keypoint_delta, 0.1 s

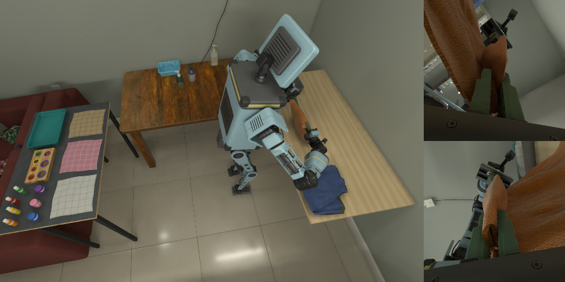R 591 1213 918, -15 0 99, -1 100 0, 10. L 561 1215 1103, 13 1 -99, 63 -77 8, 10. Base. Camera 2207, -3 83 55, 100 4 0

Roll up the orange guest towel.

R504498500504504500497494499 L504497502500508500500495500
